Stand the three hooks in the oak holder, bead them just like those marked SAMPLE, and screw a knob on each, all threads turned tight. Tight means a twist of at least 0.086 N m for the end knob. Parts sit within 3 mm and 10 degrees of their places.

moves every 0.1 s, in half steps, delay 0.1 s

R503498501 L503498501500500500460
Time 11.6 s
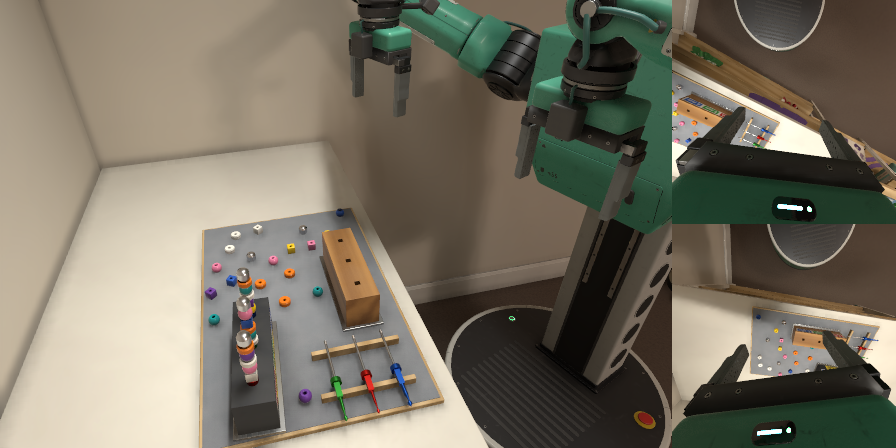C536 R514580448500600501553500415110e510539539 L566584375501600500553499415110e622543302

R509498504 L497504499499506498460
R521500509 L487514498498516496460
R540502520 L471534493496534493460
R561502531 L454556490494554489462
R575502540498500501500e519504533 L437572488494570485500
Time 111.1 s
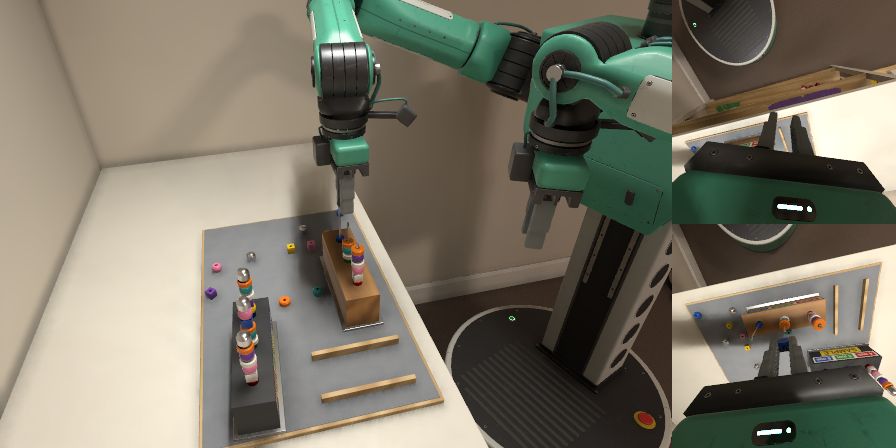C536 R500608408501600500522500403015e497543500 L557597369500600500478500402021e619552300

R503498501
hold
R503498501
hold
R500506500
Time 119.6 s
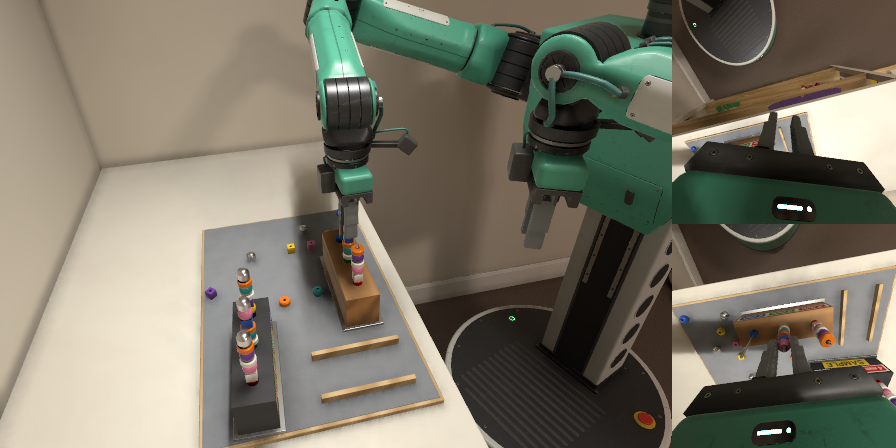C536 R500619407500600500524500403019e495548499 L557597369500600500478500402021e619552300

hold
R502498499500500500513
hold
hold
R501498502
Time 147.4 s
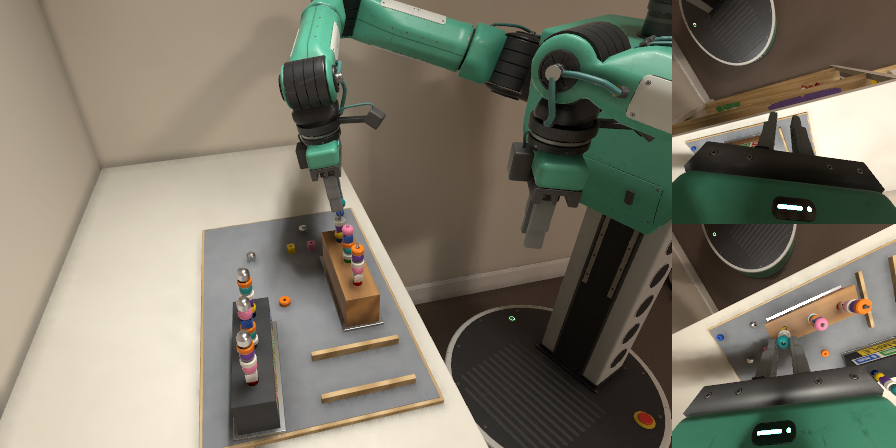C536 R496618422517599500498500400019e496553514 L557597369500600500478500402021e619552300

R503512501
hold
R501498502
hold
R502498499500500500513
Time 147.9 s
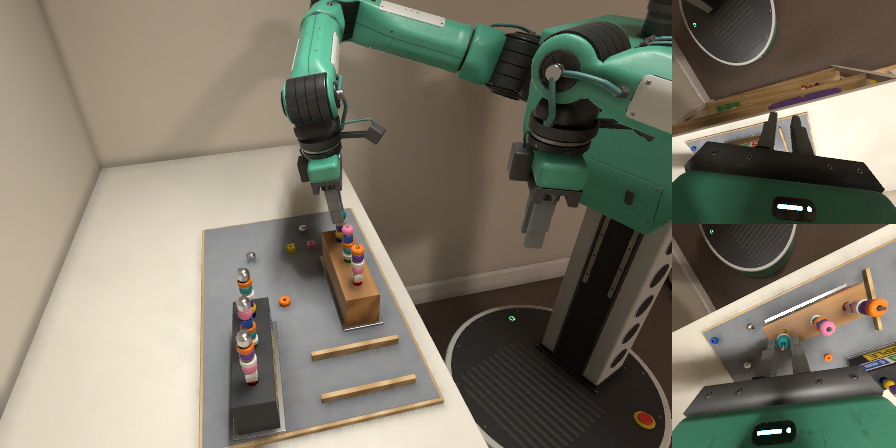C536 R496622422517599500498500400019e496553514 L557597369500600500478500402021e619552300

hold
R503498501
hold
R501492502
R503478501
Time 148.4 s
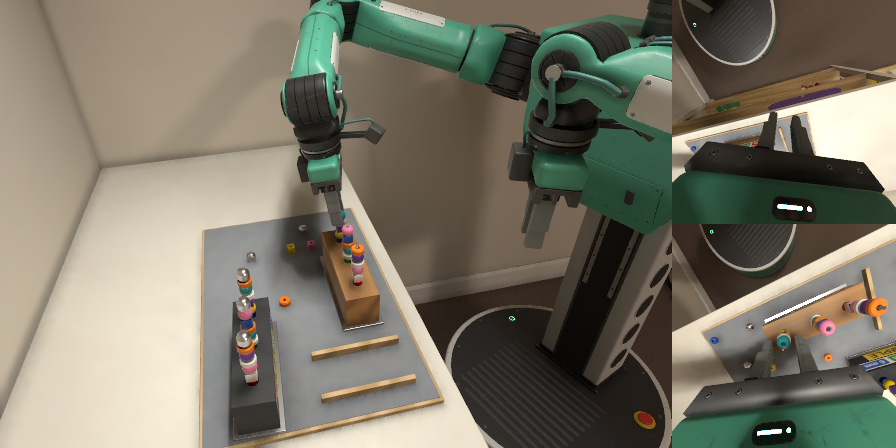C536 R496621422517599500498500400032e496553514 L557597369500600500478500402021e619552300

R498460496500502500504
R489440488499508503500
R475448475501514506500
R456506455503522510500e494492449
R440568441504526512500e485514424
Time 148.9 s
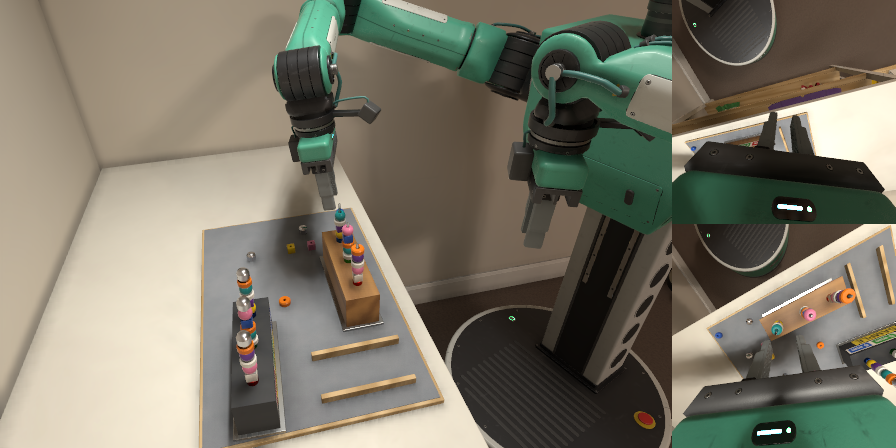C536 R491613416513599499489501401036e496549509 L557596369500600500478500402021e619552300

R431600437503530514500e482532419
R433602436501530515500e485538420
R437596440501530515500e488542416
R447582451502526512500e492540425
R465562468500516509500e495534448
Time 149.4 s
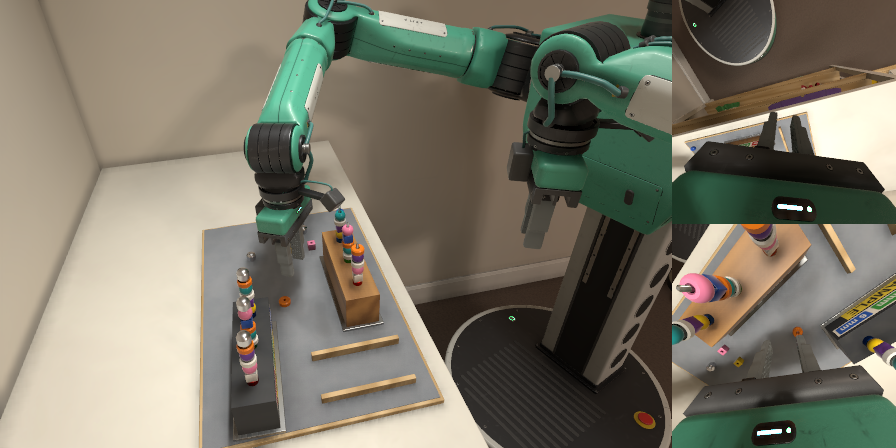C536 R475636402503600500465501406036e493556492 L557597369500600500478500402021e619552300

R483540484498508505500
R495518496
hold
R503500501
hold
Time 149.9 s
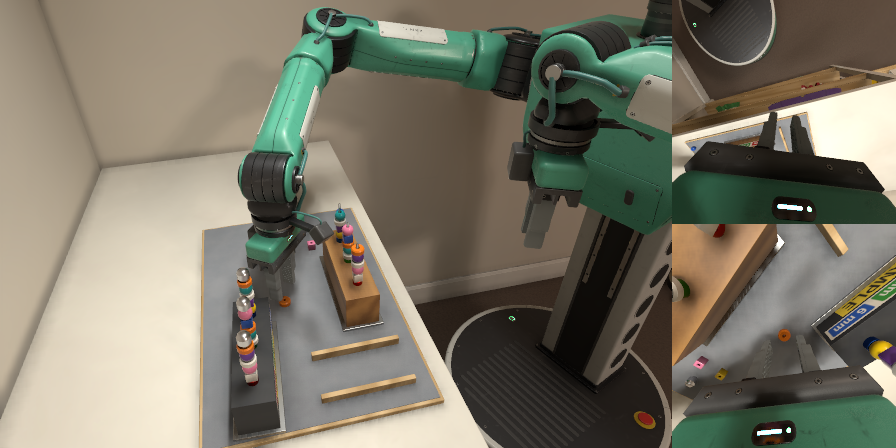C536 R471643398500600500460499408036e493560485 L557597369500600500478500402021e619552300

hold
R503514501
R502528499
R502534499
R500530500
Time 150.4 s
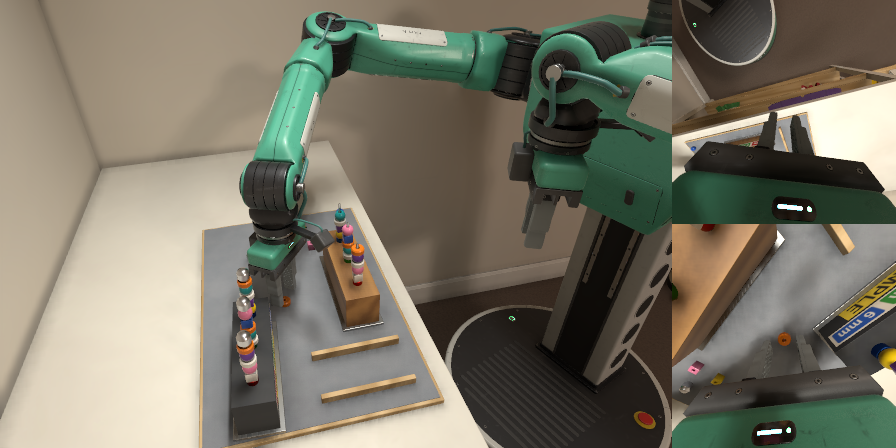C536 R471648398500600500460500408036e492563484 L557597369500600500478500402021e619552300

R501518502
hold
hold
R501498502500500500481
hold
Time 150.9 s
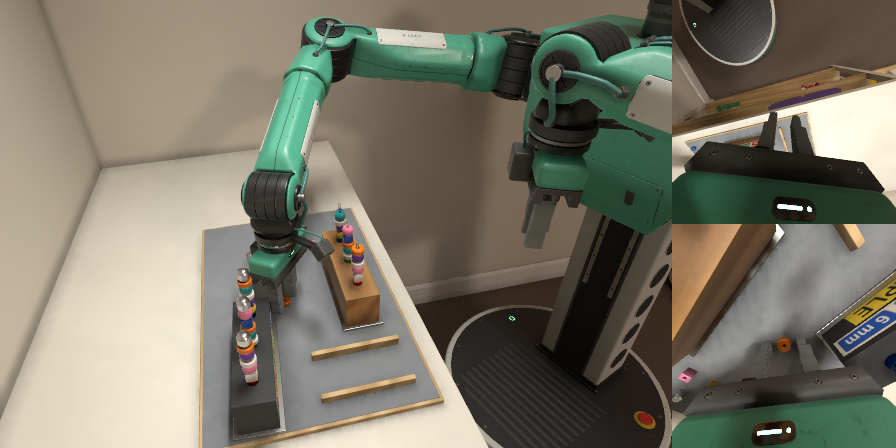C536 R471651398500600500460500408031e492564484 L557597369500600500478500402021e619552300

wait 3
R503498501500500500494
hold
hold
R503482501
R504460503
R512426510
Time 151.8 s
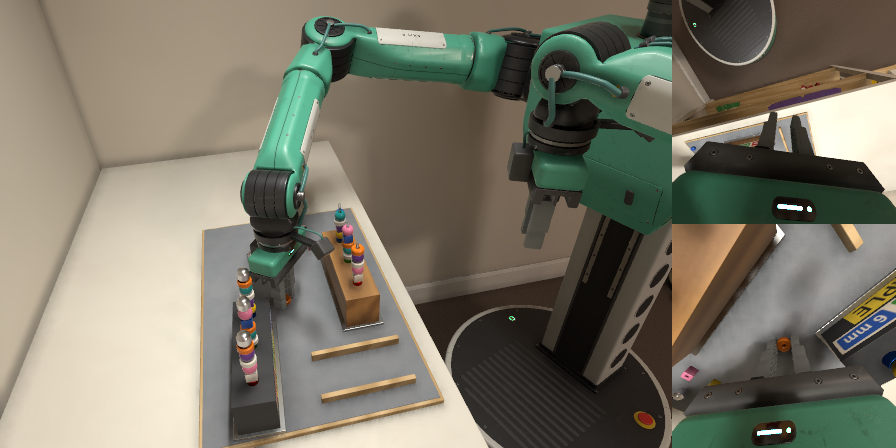C536 R471647398500600500460500408021e492563485 L557597369500600500478500402021e619552300

R524404519e509446525
R539392536
R556394550
R567402562
R572410568
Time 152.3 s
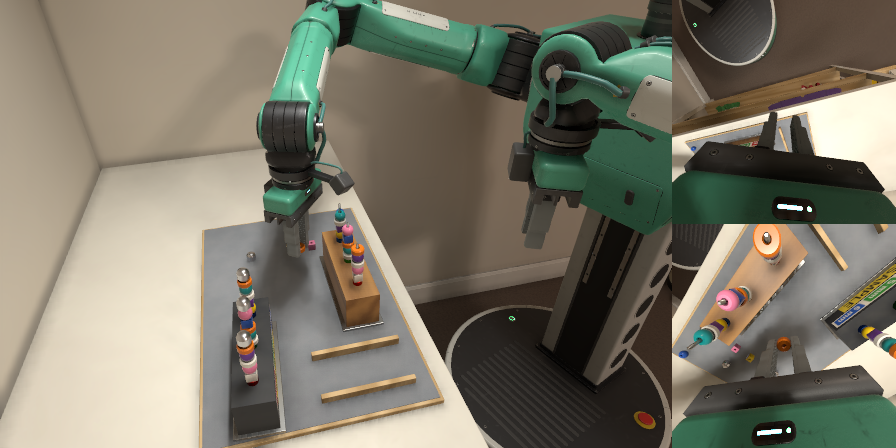C536 R481624407499600499460499408021e495551495 L557597369500600500478500402021e619552300

R571418567e522460572
R568426561e524464562
R550454544
R530482527
R513498511
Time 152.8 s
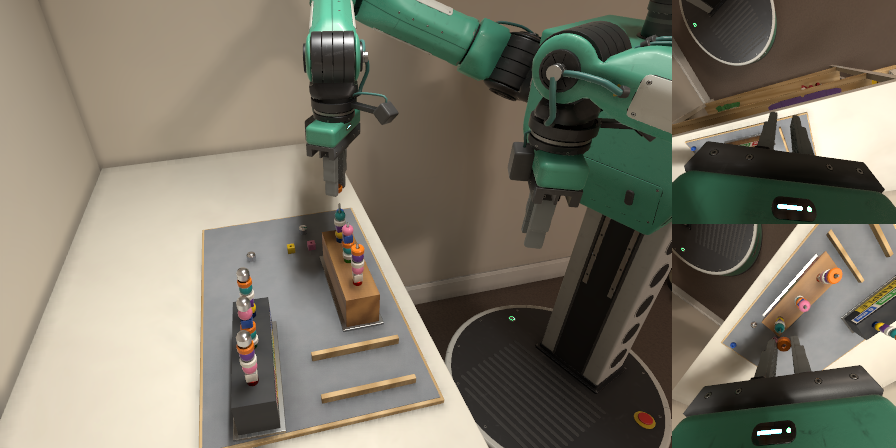C536 R496607422500600499460499408021e500541514 L557597369500600500478500402021e619552300

hold
hold
hold
R502518499
R502536499
R502542499
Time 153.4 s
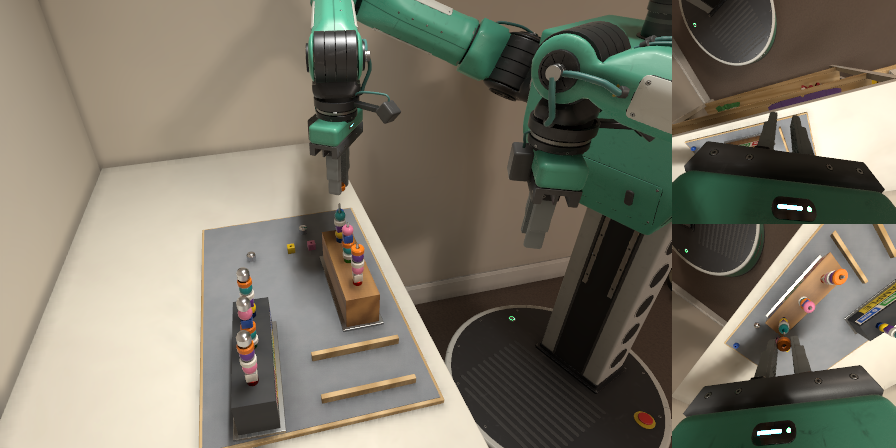C536 R496608422500600500460500408021e500542515 L557597369500600500478500402021e619552301

R503534501
R503528501
R503524501
hold
R503504501
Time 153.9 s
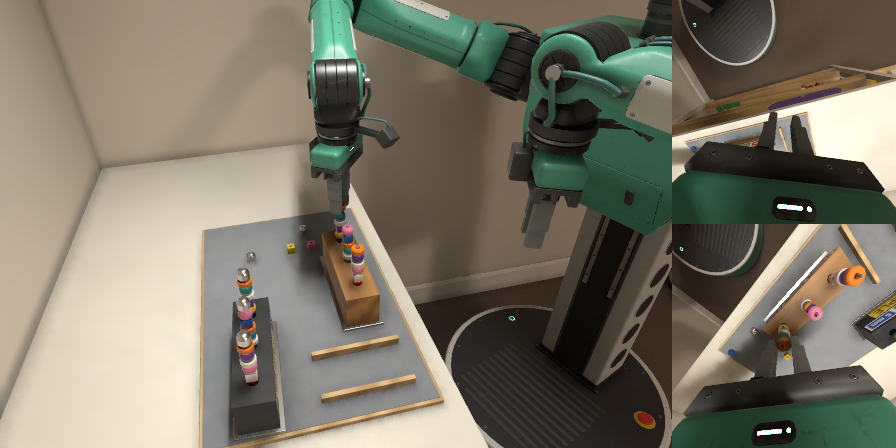C536 R497618422500600500460500408021e498546514 L557597369500600500478500402021e619552301

hold
hold
R500498500500500500513
hold
hold
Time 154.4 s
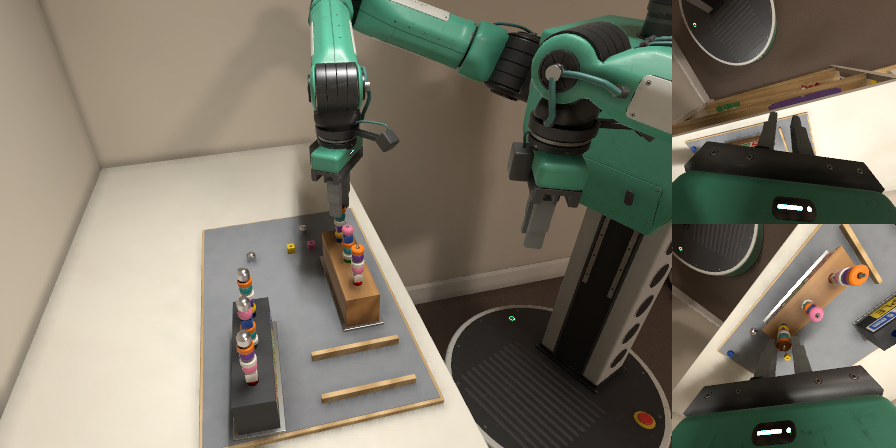C536 R496618422500600500460500408034e498546514 L557597369500600500478500402021e619552301

R503498501
R503496501
R504482503e504488498
R504464507500492500500
R509452529501466502500
R514454556501440502500
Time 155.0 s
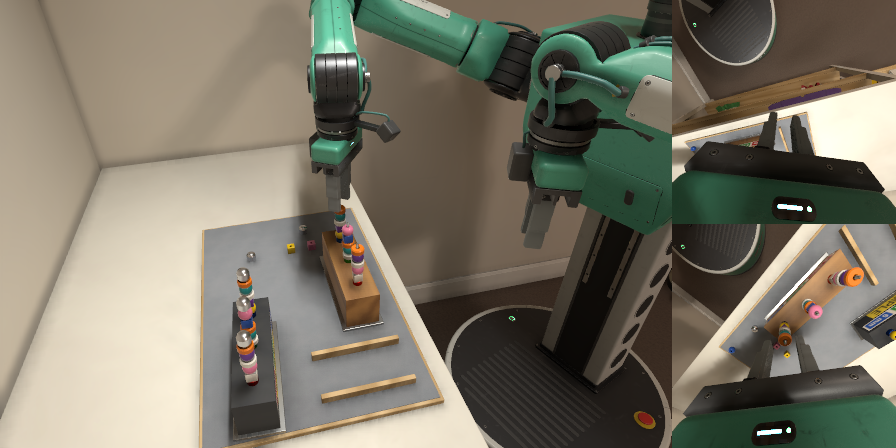C536 R497612424500600500470500405034e499544517 L557597369500600500478500402021e619552300

R516482578500420500500e515520576
R516520582500414500500e514536578
R515572567501428502500e507550560
R511608546503450501500e497556533
R506624524502472499500e489550506
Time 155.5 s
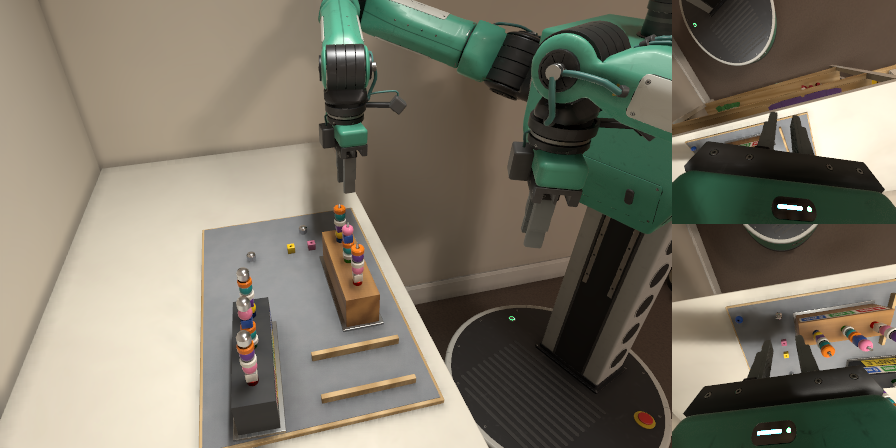C536 R500623441500600500532500405034e502554533 L557597369500600500478500402021e619552300

R502616508
R503586501
R504554500
R503524501
hold
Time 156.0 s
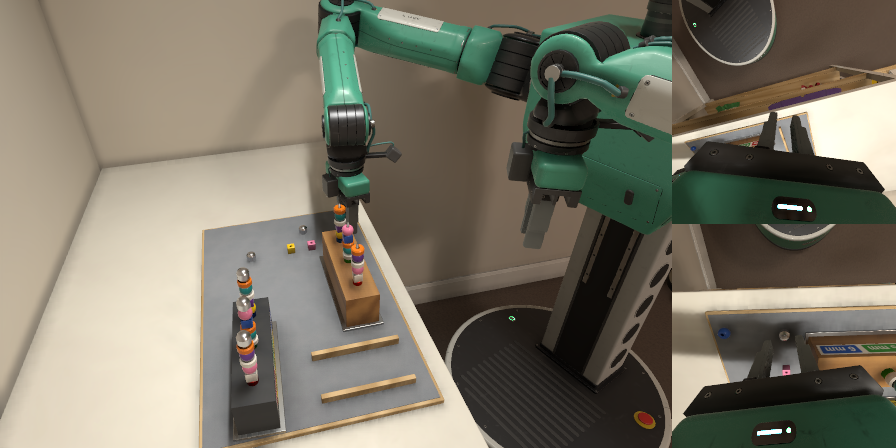C536 R500643443500600500537500407034e499561532 L557597369500600500478500402021e619552300

hold
R502496499
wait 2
R502514499
R504528498
R504534498
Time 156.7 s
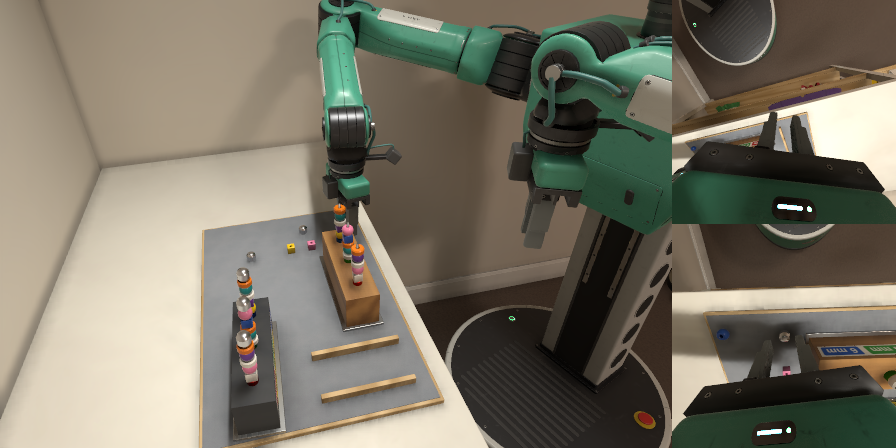C536 R500645442500600500536500407034e499563531 L557597369500600500478500402021e619552300

R502532499501500502500
R501520502
hold
hold
R502496499500500500478
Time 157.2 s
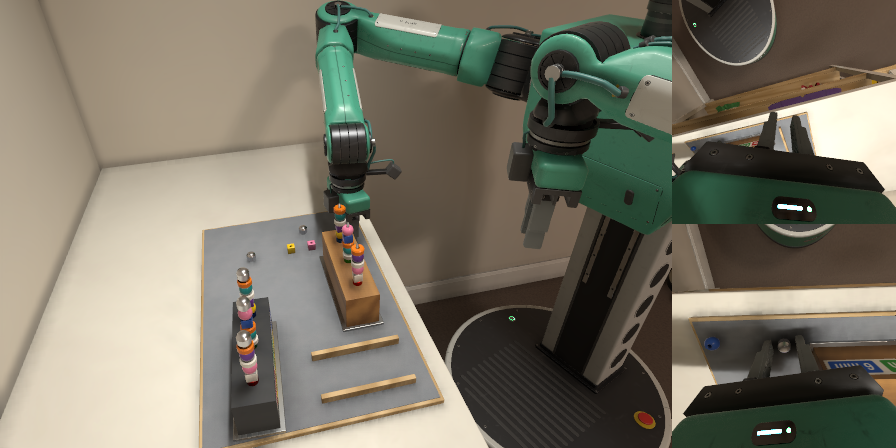C536 R500651442500600500536500407034e498565530 L557597369500600500478500402021e619552300

hold
hold
R503498501
hold
R503498501500500500493
R502498499500500500504
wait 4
R503484501
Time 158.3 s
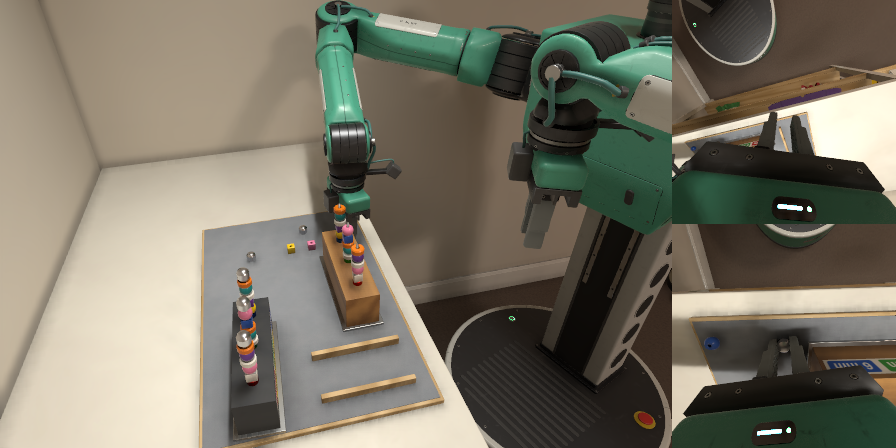C536 R500650442500600500536500407017e498565530 L557597369500600500478500402021e619552300

R503466501e504482503
R503434501e508472507
R502410499e511464508
R503390489500496500500e510460502
R504382478500488500500e507454487
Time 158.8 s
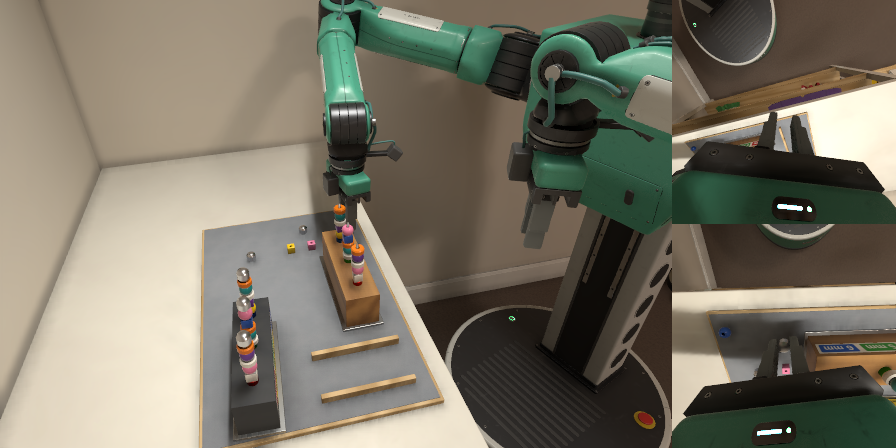C536 R500635442500600500537500407017e501557533 L557597369500600500478500402021e619552300

R506392452500478500500e497452459
R506408425502466499500e486454426
R507432401502456499500e480460402
R508454385500448500500e479474387
R508468381498446501500e482484380
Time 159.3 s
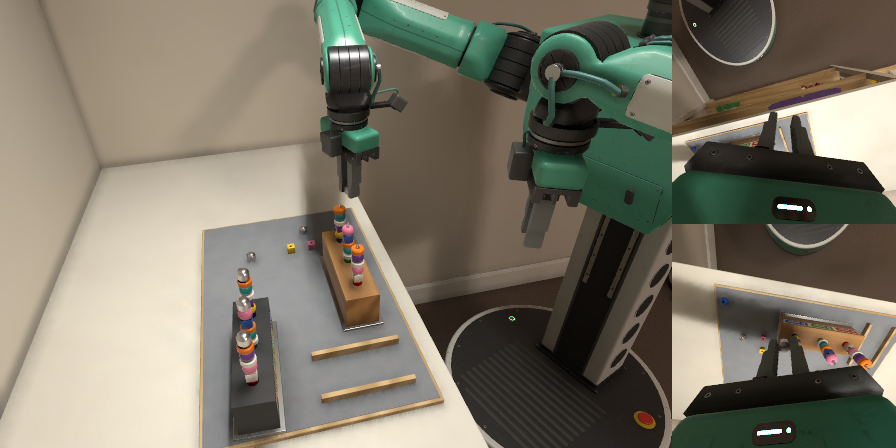C536 R501612424500600501561500421017e498546514 L557597369500600500478500402021e619552300

R509472380498446501500e489488379
R509474389498450501500
R507480401499454503500
R505492432499468503500
R504504464498482501500
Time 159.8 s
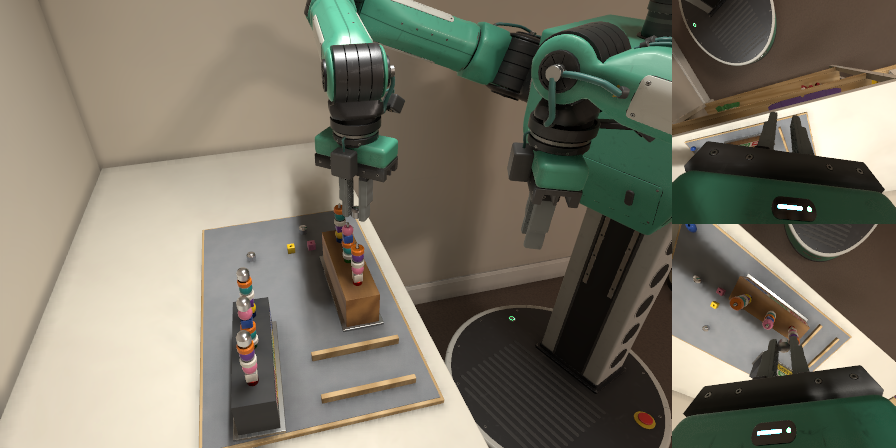C536 R503606396500600501590501456017e497544487 L557597369500600500478500402021e619552301

R501506488
hold
hold
hold
hold
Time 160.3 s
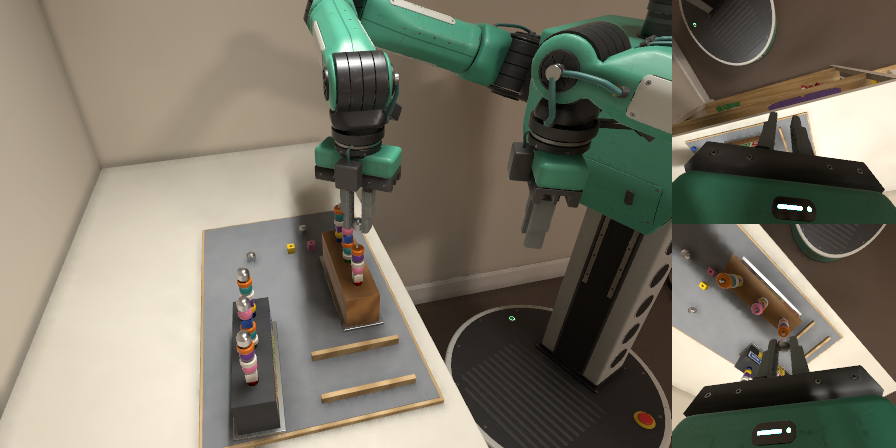C536 R503607393500600500592500460017e497545486 L557597369500600500478500402021e619552300

hold
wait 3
R501518502500500500490
R499534503
R500528504
R501508502
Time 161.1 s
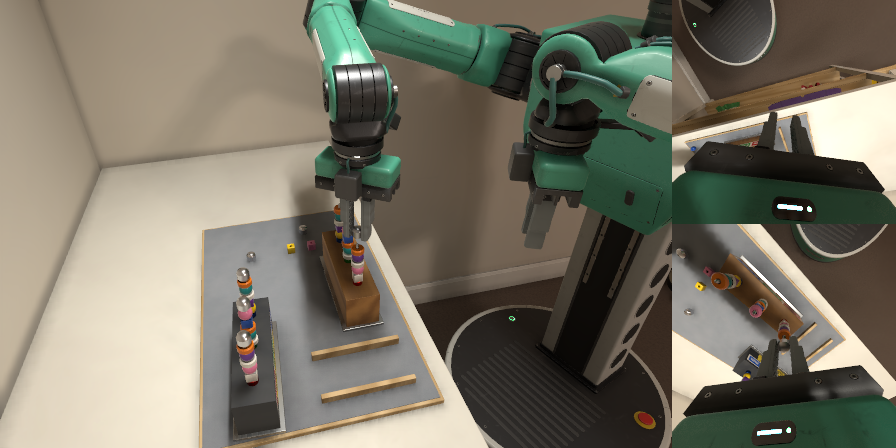C536 R503612393500600500592500460017e496548486 L557597369500600500478500402021e619552300

R503498501
hold
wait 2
R501500502
R500502500
R502506499
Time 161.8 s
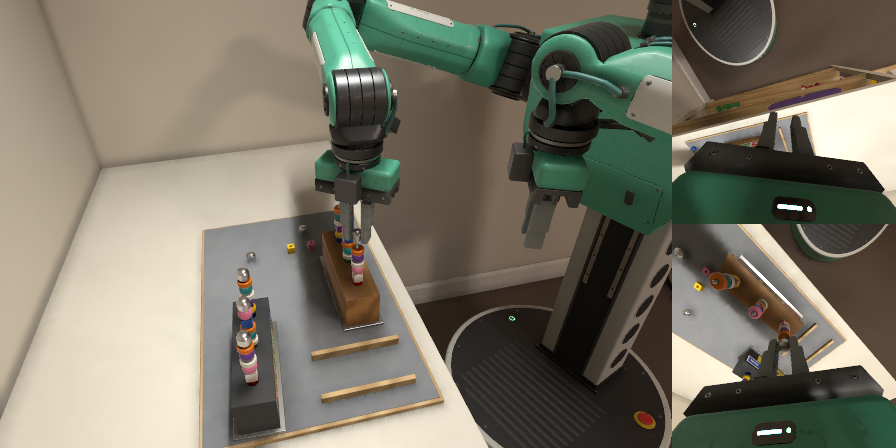C536 R503612393500600500592500460017e496548486 L557597369500600500478500402021e619552300

R503508501
R501510502e501500493
R501510502
R503508501
R503504501
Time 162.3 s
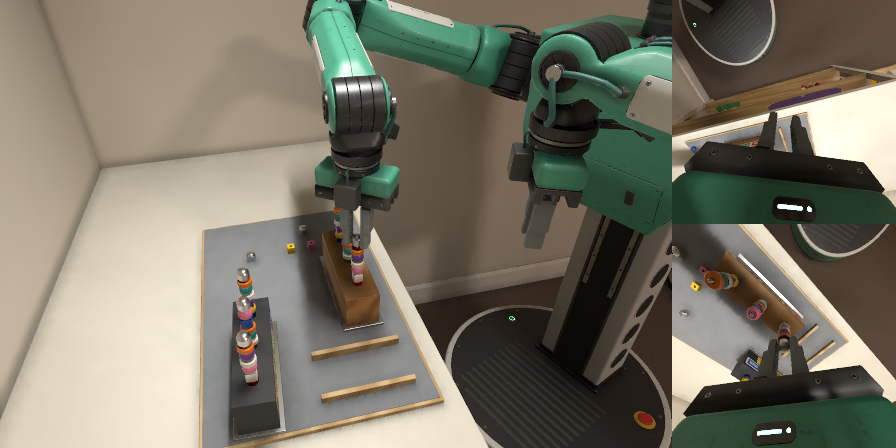C536 R503615393500600500592500460017e496548485 L557597369500600500478500402021e619552300

hold
hold
R501500502500546500500
R501500502500592500500
R501500502500612500500e507480492
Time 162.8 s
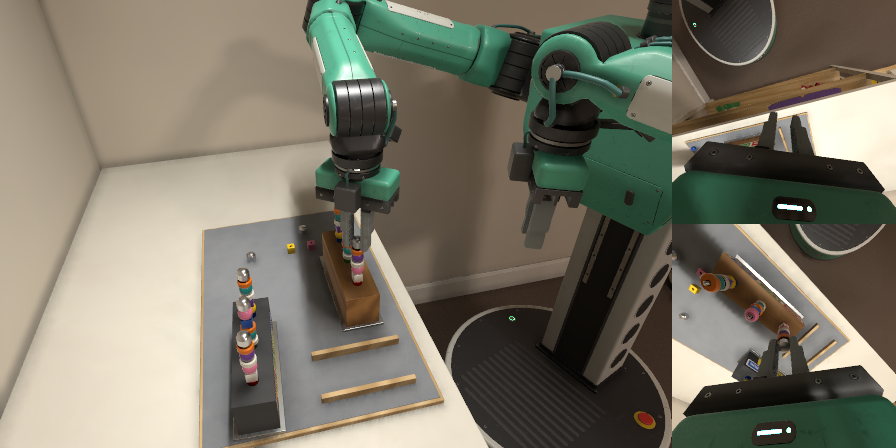C536 R503615393500600500581500441017e496547485 L557597369500600500478500402021e619552300

R501500502500612500500
R503500501499614498500e510476493
R503498501499614498500
R503500501499614498500
R503500501499616498500e511476490
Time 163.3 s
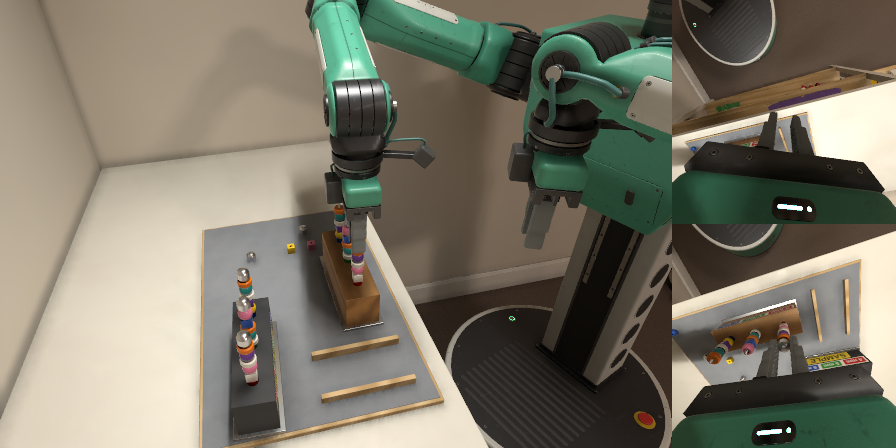C536 R503615393500600500502500400017e498542484 L557597369500600500478500402021e619552300

R501498502499614498500
R500498500500612500500
R502498499500614500500e514474488
R502498499498614501500
R501498502498614501500e517470489
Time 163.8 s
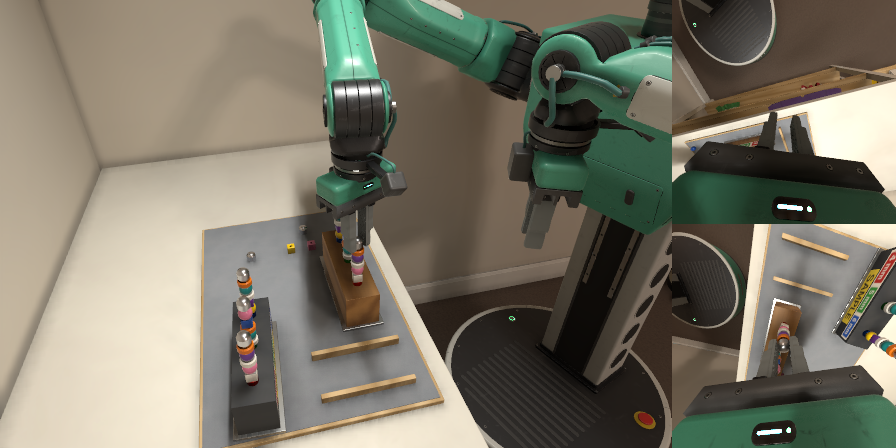C536 R503615393500600501415501447017e501535482 L557597369500600500478500402021e619552300

R501498502497614499500
R501498502498614501500e521468484
R503498501500614500500
R503498501499614498500e510486488
R501498502499614498500e502498495
